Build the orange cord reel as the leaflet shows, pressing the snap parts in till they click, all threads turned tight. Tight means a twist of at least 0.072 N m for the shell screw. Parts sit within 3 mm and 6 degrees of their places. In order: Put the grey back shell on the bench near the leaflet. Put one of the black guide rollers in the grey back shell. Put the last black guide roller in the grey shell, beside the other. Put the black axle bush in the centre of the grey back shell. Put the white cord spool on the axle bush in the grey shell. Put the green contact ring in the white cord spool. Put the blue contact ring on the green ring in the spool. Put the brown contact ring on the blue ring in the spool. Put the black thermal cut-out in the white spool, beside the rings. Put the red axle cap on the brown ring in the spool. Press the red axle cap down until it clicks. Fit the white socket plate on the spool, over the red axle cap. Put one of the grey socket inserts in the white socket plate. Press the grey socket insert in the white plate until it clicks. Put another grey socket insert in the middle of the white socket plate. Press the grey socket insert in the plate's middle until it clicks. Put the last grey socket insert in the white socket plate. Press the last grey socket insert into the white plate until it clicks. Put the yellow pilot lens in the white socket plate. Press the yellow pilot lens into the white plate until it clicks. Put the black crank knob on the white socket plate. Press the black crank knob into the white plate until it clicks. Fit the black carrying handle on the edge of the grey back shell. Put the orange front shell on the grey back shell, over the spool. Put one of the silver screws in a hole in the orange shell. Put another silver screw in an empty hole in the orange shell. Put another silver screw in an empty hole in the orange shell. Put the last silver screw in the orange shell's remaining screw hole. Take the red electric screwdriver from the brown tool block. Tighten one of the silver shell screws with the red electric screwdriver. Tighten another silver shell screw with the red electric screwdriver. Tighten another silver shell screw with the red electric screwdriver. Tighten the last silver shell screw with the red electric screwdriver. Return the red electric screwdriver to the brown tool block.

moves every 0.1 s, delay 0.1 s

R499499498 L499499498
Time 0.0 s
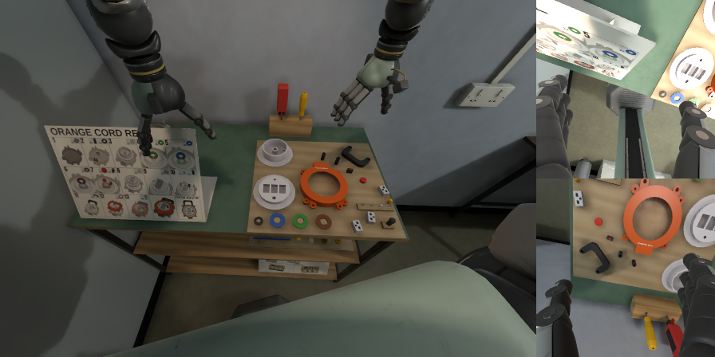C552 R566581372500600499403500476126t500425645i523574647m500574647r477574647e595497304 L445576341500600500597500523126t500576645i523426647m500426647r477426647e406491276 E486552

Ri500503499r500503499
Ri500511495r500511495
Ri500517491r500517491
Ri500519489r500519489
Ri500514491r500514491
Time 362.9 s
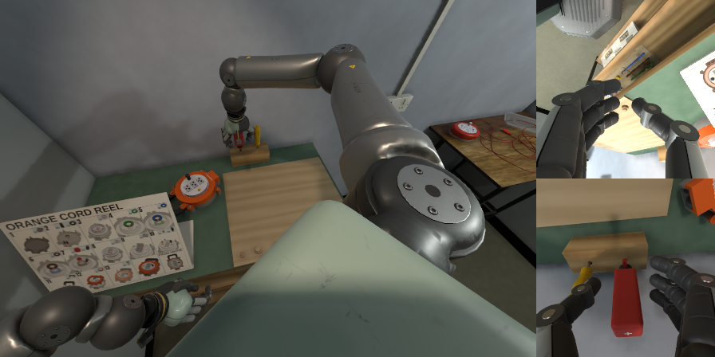C552 R468636408493595529403501476058t500461645i523537647m500537647r477537647e540547362 L450656273524592530421500562013t500517645i523485647m500485647r477485647e374582206 E454552

L508499528504485498500
L507499529504484498500
R500499499 L507500529504484499500
L507500529504485499500
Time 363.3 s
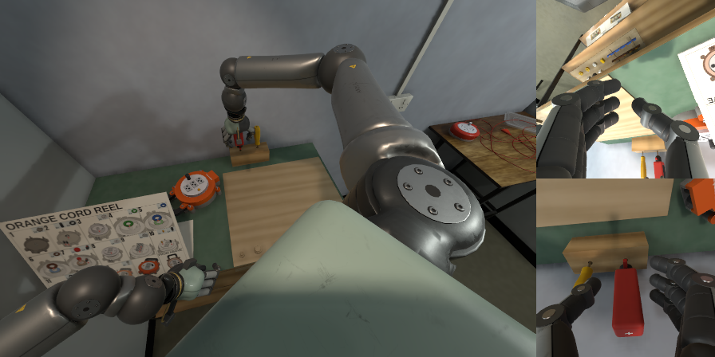C552 R468635408493595530403500476058t500461645i523537647m500537647r477537647e540547363 L453655286519590540409501542013t500517645i523485647m500485647r477485647e378586215 E454552

L506499529504485499500
L505499529504484499500
L504499530504484499500
L503499530504485500500
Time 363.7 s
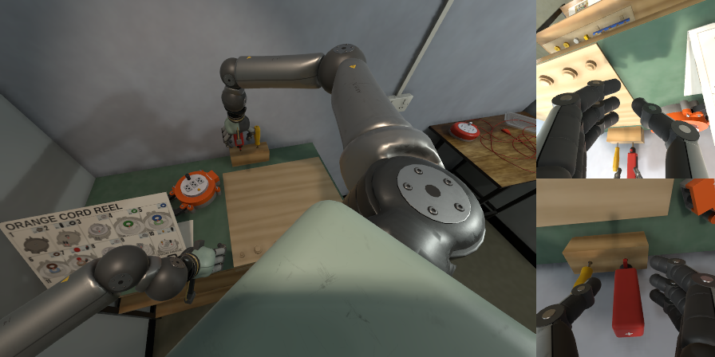C552 R468635408493595530403500476058t500461645i523537647m500537647r477537647e540547362 L455656300510587548402500519013t500517645i523485647m500485647r477485647e384590226 E454552

L503500529504485500500
L502500530504484500500
L500500530504484500500
L498500530504485501500
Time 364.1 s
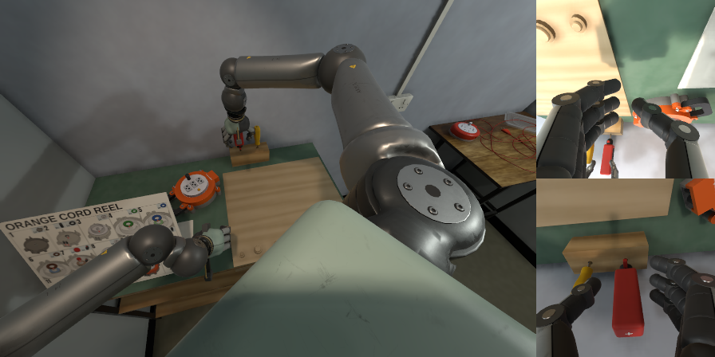C552 R468635408493595530403501476058t500461645i523537647m500537647r477537647e540547362 L456656314498584554400500495013t500517645i523485647m500485647r477485647e393593236 E454552

L497500529504485501500
L495500528504484501500e521501520
L492500528504484501500
L489501528504485502500
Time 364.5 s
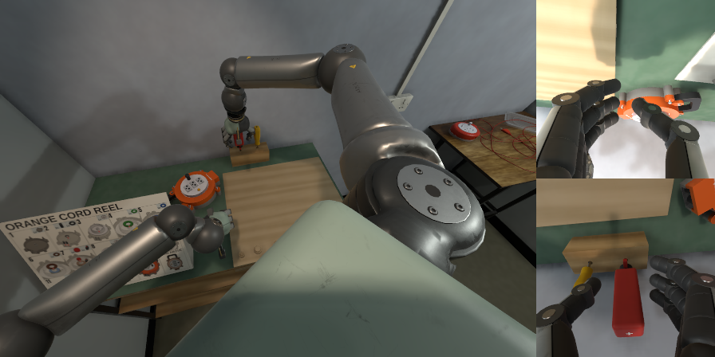C552 R468636408493595530403500476058t500461645i523537647m500537647r477537647e540547362 L454657328484581556404500472013t500517645i523485647m500485647r477485647e402595245 E454552

L487501526504485502500
L485501525504485502500
L483502524503485502500
L480502524503485502500
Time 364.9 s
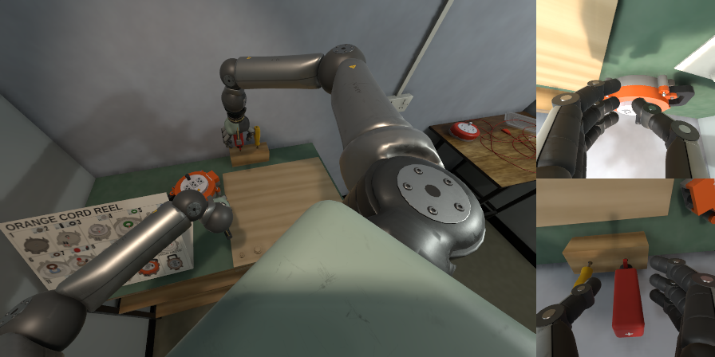C552 R468636408493595530403501476058t500461645i523537647m500537647r477537647e540547362 L448658340468577555413500450013t500517645i523485647m500485647r477485647e411596252 E454552

L480501524503488502500
L479501524502493501500
L479501523
L482500519501500500500
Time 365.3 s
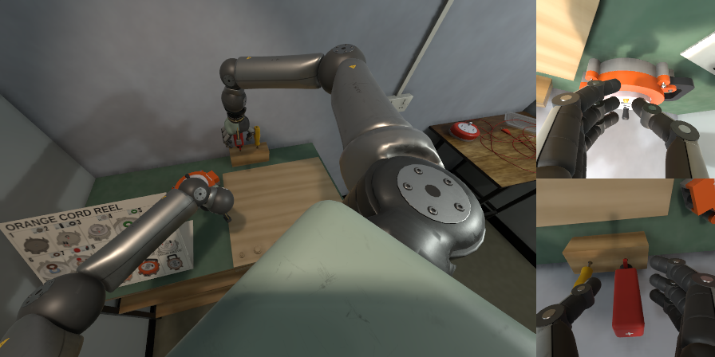C552 R468636408493595530403500476058t500461645i523537647m500537647r477537647e540547362 L439659352457575550424499435013t500517645i523485647m500485647r477485647e416593257 E454552

L488500512
L494499505
hold
hold
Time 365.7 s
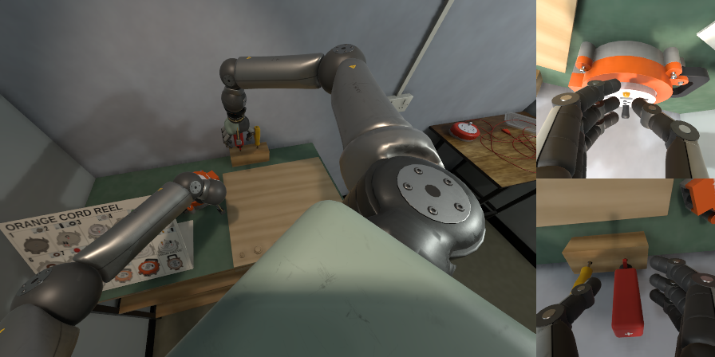C552 R468636408493595530403501476058t500461645i523537647m500537647r477537647e540547362 L433660358457575551424500435013t500517645i523485647m500485647r477485647e417589260 E454552

hold
hold
L500499499
R499501501
R498505506
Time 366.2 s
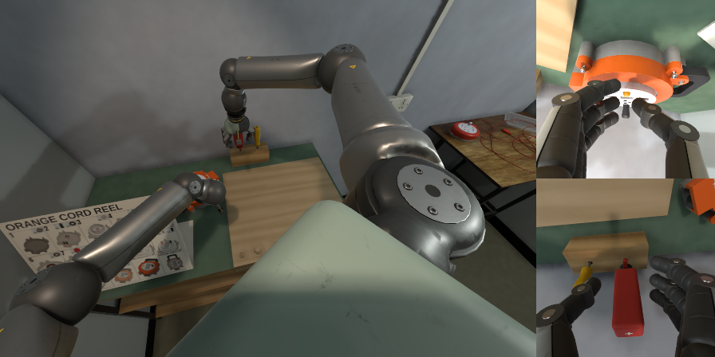C552 R468636408493595530403500476058t500461645i523537647m500537647r477537647e540547362 L433660358457574551424500435013t500517645i523485647m500485647r477485647e416589260 E454552

R497507512501500499500
R496507518
R495506521
R495505521
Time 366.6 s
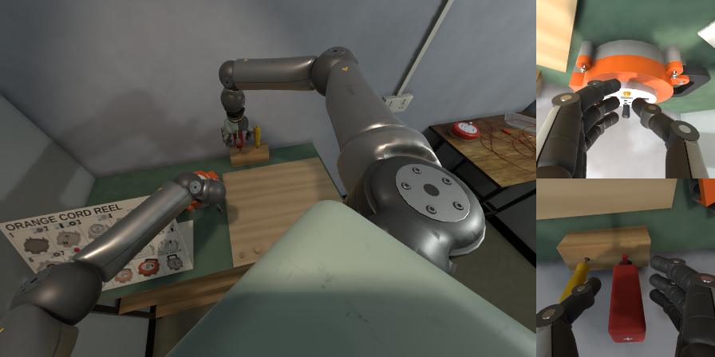C552 R466639414494595530403501476058t500461645i523537647m500537647r477537647e535549362 L433660359457574551424500435013t500517645i523485647m500485647r477485647e416589260 E454552

R496502517
R497501512
R498500507
hold
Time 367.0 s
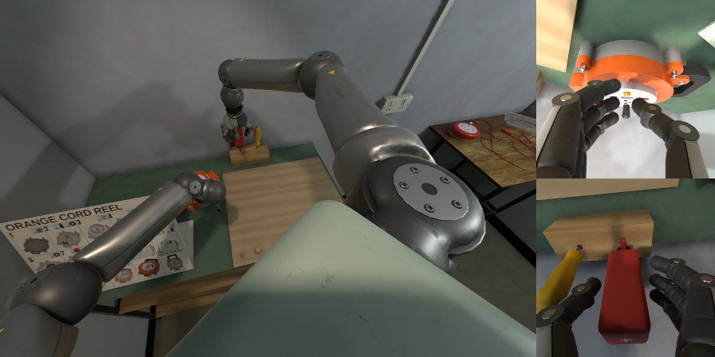C552 R464641422494595530403501476058t500461645i523537647m500537647r477537647e529550362 L433660358457574551424500435013t500517645i523485647m500485647r477485647e417589260 E454552

hold
R501499498
hold
Rt500504500i500496500m500496500r500496500
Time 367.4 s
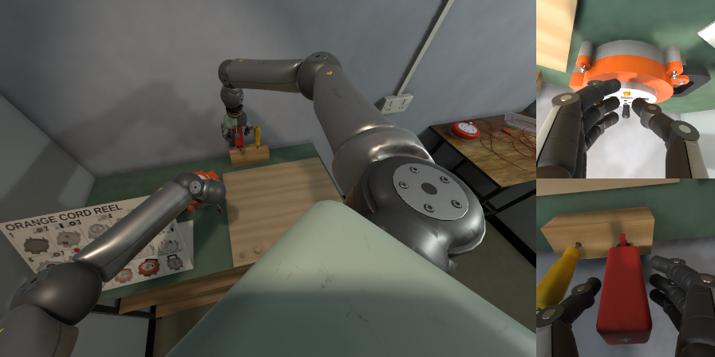C552 R464641423494595530403501476058t500461645i523537647m500537647r477537647e528550362 L433660358457574551424500435013t500517645i523485647m500485647r477485647e417589260 E454552

Rt500505500i500495500m500495500r500495500
Rt500505500i500495500m500495500r500495500
Rt500505500i500495500m500495500r500495500
Rt500506500i500495500m500495500r500495500
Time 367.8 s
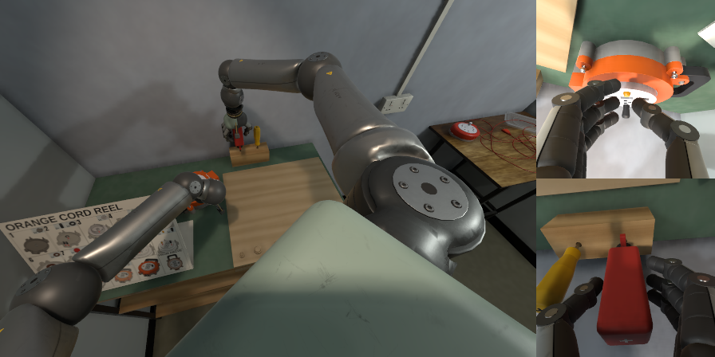C552 R464641423494595530403501476049t500465645i523532647m500532647r477533647e528551362 L433660358457574551424500435013t500517645i523485647m500485647r477485647e417589260 E454552

Rt500506500i500495500m500495500r500495500
Rt500506500i500495500m500495500r500495500
Rt500506500i500495500m500495500r500494500
Rt500501500i500494500m500499500r500494500
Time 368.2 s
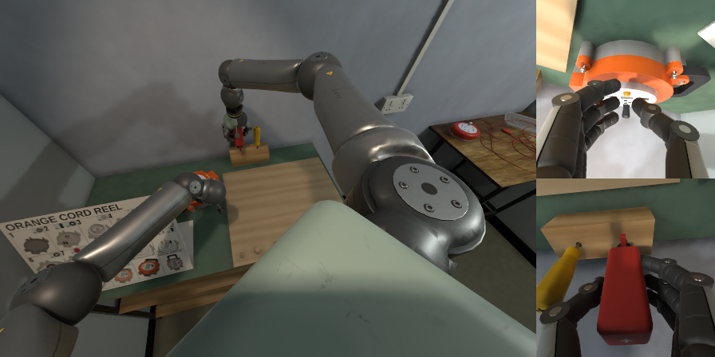C552 R464641423494595530403501476040t500470645i523527647m500528647r477527647e528551362 L433660358457574551424500435013t500517645i523485647m500485647r477485647e417589260 E454552

Ri500500499r500494500
Rr500494499
Rt500515496i500493498m500493498r500495498
Rt500527490i500486496m500487496r500489496
Rt500528490i500486497
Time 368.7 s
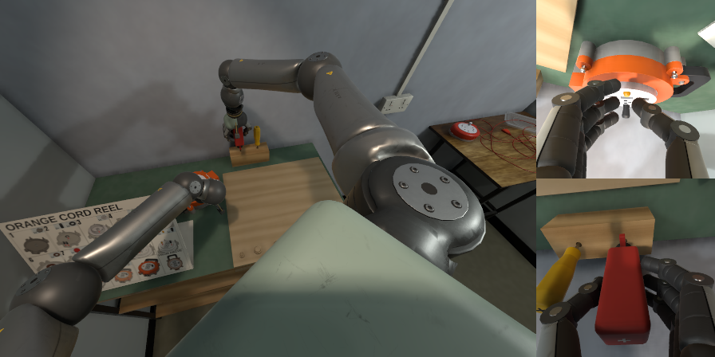C552 R464641423494595530403501476039t500470646i523526646m500526647r477523647e528551362 L433660358457574551424500435013t500517645i523485647m500485647r477485647e417589260 E454552

Rt500526490m500487496r500489496
Ri500486497
Ri500485496m500486496r500488496
Rt500526490
Rt500527490i500484496m500485496r500487496
Rt500528489
Rm500484496r500486496
Rt500529488i500483495
hold
Rt500530487m500483495
Ri500482495r500485495
Rt500531487
R500496498t500532486i500481494m500482495r500484495
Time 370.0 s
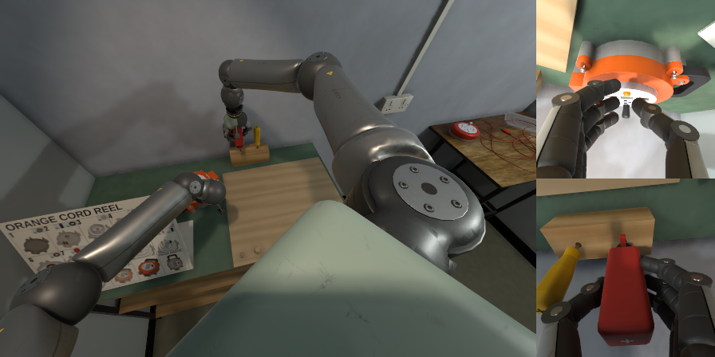C552 R464641423494595530403501476036t500473645i523526646m500526646r477523646e528551362 L433660358457574551424500435013t500517645i523485647m500485647r477485647e417589260 E454552

R500492498
R500486498t500533485i500480493m500481494r500483494
R500481498
R500475497
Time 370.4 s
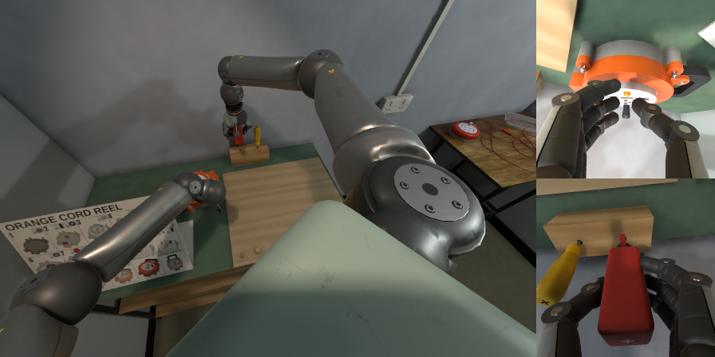C552 R464638423494595530403501476036t500473645i523526646m500526646r477522646e529549362 L433660358457574551424500435013t500517645i523485647m500485647r477485647e417589260 E454552

R500471497
R501471498
R500472498 L500499498
R499475497
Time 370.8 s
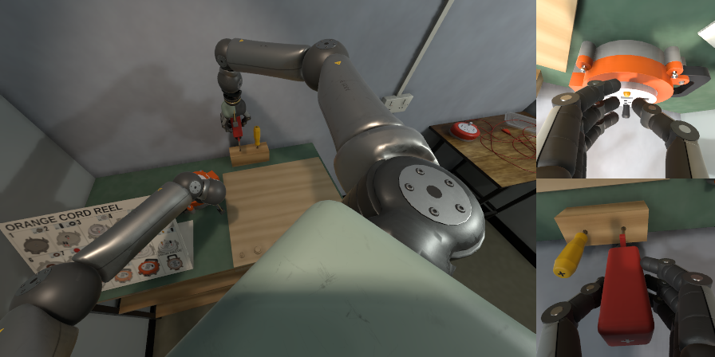C552 R464627423494595530403501476035t500473645i523526646m500526646r477522646e530545362 L433660358457574551424500435013t500517645i523485647m500485647r477485647e417589260 E454552

R495477495500499500500e493487498
R487482489500496500500 Le501496503
R477488483500493500500
R467494477500490500500
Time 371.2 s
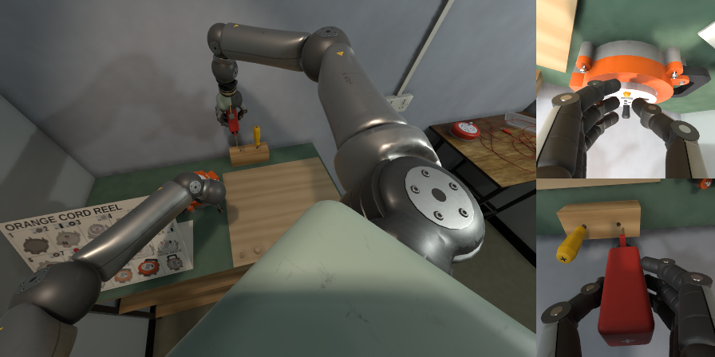C552 R460619420492595530404501472035t500473645i523525646m500526646r477522646e529540361 L433659358457574551424500435013t500517645i523485647m500485647r477485647e416588260 E454552

R460499472500487500500
R456502470500486500500
R455503470500485500500
R456503470500485500500
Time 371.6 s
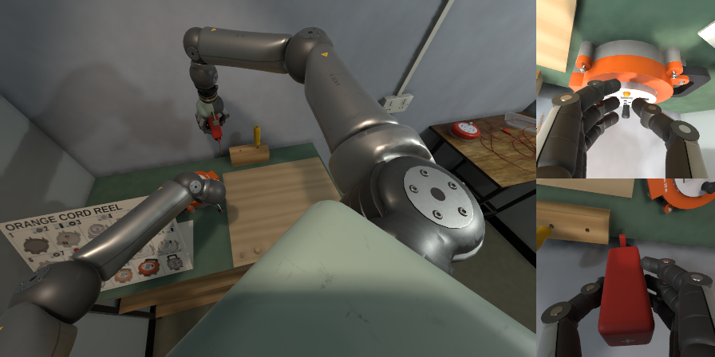C552 R442619409487595528411501454035t500473645i523526646m500526646r477522646e520539360 L433660358457574551424500435013t500517645i523485647m500485647r477485647e417588260 E454552

R457503470500486500500
R462505474500488500500
R469509478500489501500e474505492
R480512485501491501500e482504494
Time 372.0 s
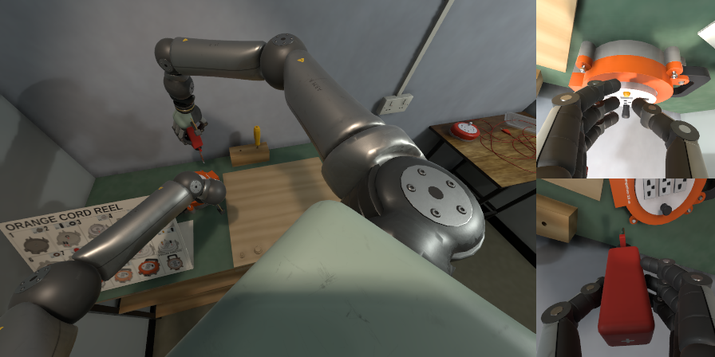C552 R424623398482595524422501437035t500473645i523526646m500526646r477522646e508541357 L433660358457574551424500435013t500517645i523485647m500485647r477485647e417588260 E454552

R491514492501493500500e492508497
R499510497500496500500e496508499
R502503499
hold
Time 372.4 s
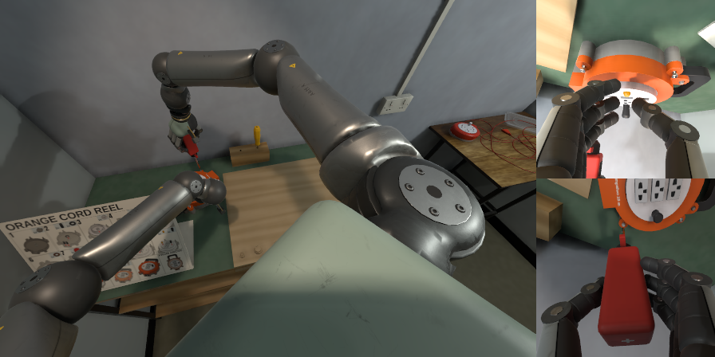C552 R421628395480595522428501430035t500473645i523526646m500526646r477522646e504543356 L433659358457574551424500435013t500517645i523485647m500485647r477485647e417588260 E454552

hold
hold
R500498498
L500500498
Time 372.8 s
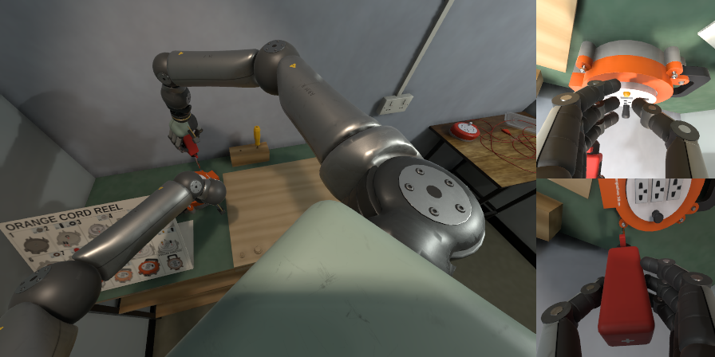C552 R421628395480595523428501430035t500473645i523526646m500526646r477522646e504543356 L433660358457574551424500435013t500517645i523485647m500485647r477485647e417588260 E454552

L500506497
L499513496500501500500
L499515496
L499512496501501500500
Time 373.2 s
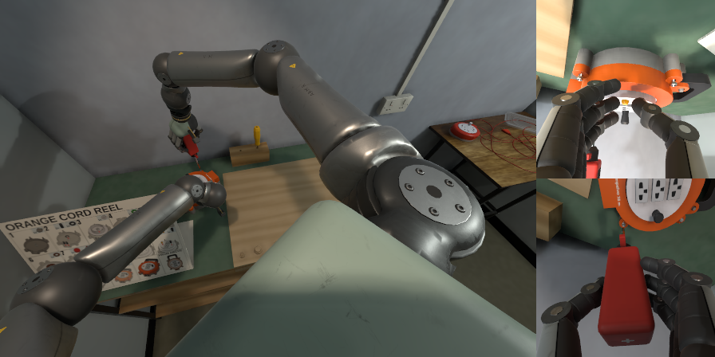C552 R421629395480595522428501430035t500473645i523526646m500526646r477522646e504544356 L433664358457575551423500436013t500517645i523485647m500485647r477485647e417589260 E454552

L500506496
L500501497
hold
hold
L500501499
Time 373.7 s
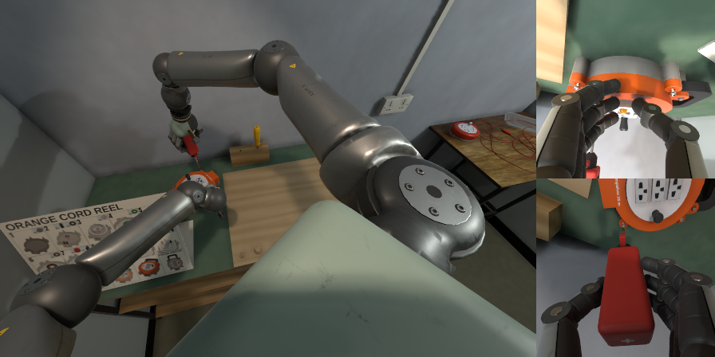C552 R421628395480595523428501430035t500473645i523526646m500526646r477522646e504544356 L433666357457574552423500437013t500516645i523485647m500485647r477485647e416589259 E454552

L500504499
L500506498
Rt500532486i500479493r500484495 L500508498
Lt500501501
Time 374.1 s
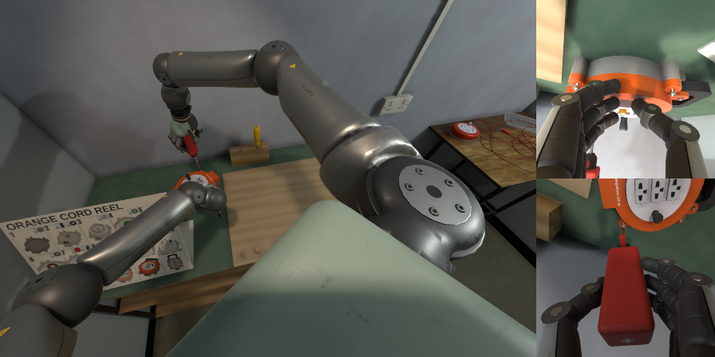C552 R420628396480595523428501430035t500473645i523526646m500526646r477522646e504544356 L432667358457573552423500436013t500516644i523485647m500485647r477485647e417589260 E454552

hold
Lt500502502
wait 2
R500500499 L500509499
R500505500498500500500 L500510499t500503502
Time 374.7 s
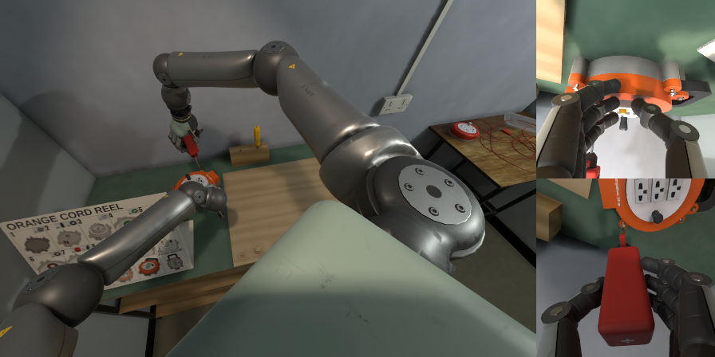C552 R420629396480595523428501430035t500473645i523525646m500526646r477522646e504544357 L432667358456573552423499436013t500516644i523485647m500485647r477485647e417589261 E454552

R500508500
R500508500499501500500
R501506500
R501507500 Lt500503503
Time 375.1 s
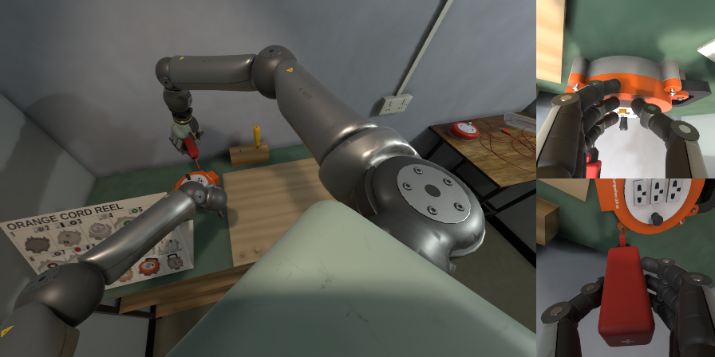C552 R420631396479596521428499431035t500473645i523525646m500526646r477522646e503546357 L432667358456573552423499436013t500516644i523485647m500485647r477485647e417590261 E454552

R501507500 Lt500504503
hold
L500510499
R501508500
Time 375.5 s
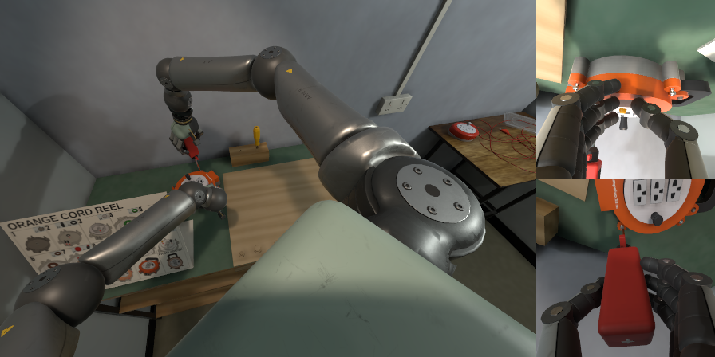C552 R420631397479595521428499431035t500473645i523525646m500526646r477522646e502546357 L432667359456573552423499436013t500516645i523485647m500485647r477485647e417590262 E454552

hold
Lt500504502
Lt500505502
hold
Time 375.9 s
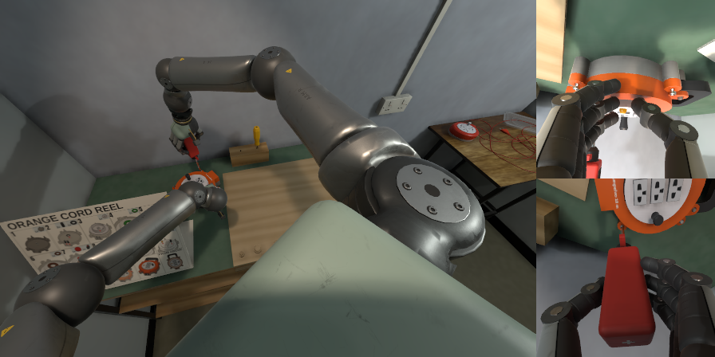C552 R420632397479595521428500431035t500473644i523526646m500526646r477523646e502546357 L432667359456573552423499436013t500516645i523485647m500485647r477485647e417590262 E454552

R502507500
hold
hold
R501507499
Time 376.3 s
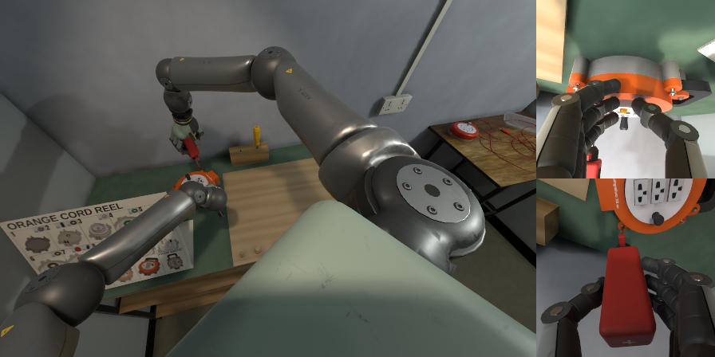C552 R420632397479595521428500431035t500473644i523526646m500526646r477523646e502546357 L432666359456573552423499436013t500516645i523485647m500485647r477485647e417590261 E454552

hold
R502507500 Lt500505502
hold
R501508499
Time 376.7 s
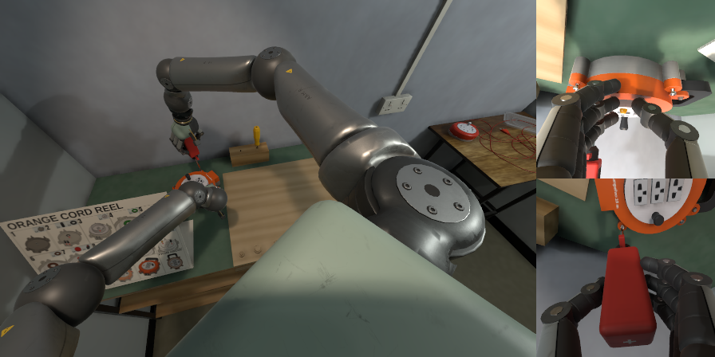C552 R420632397479595521428500431035t500473644i523525646m500526646r477523646e502546357 L432666359456573552423499436013t500516645i523485647m500485647r477485647e417590261 E454552

hold
hold
R502507500
hold
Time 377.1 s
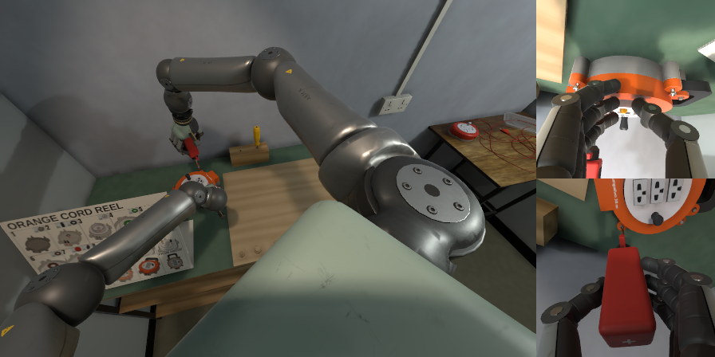C552 R420632397479595521428499431035t500473644i523525646m500526646r477523646e502546357 L432667359456573552423499436013t500516645i523485647m500485647r477485647e417590262 E454552

R501507499t500531487i500478492m500480494 Lt500505502
hold
R501508499
hold
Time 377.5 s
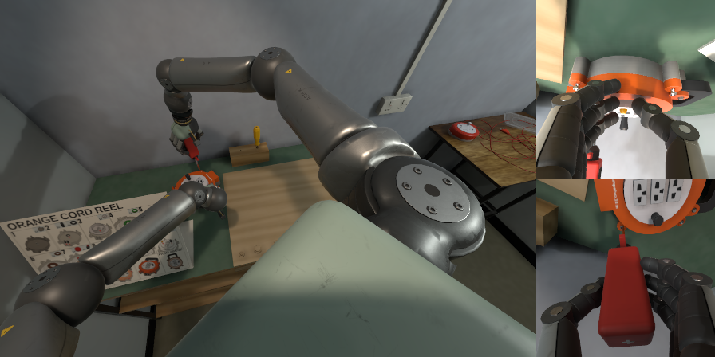C552 R420632397479595521428499431035t500473644i523525646m500526646r477522646e502546357 L432667359456573552423499436013t500516645i523485647m500485647r477485647e417590261 E454552

hold
R502507499
Lt500505502
hold
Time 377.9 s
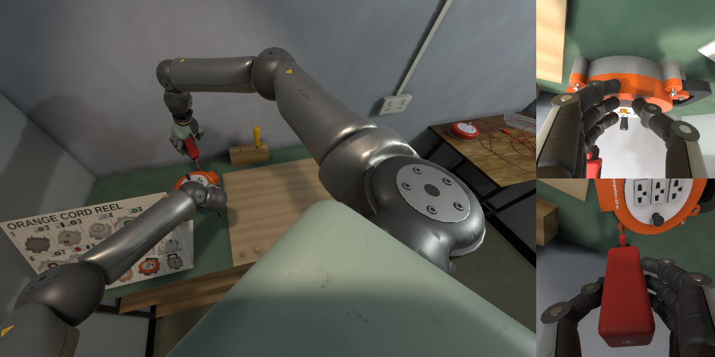C552 R420632396479595521428500431035t500473644i523525646m500526646r477522646e502546357 L432667359456573552423499436014t500517645i523485647m500485647r477485647e417590261 E454552

R501507500
R501506499
R501507499
hold
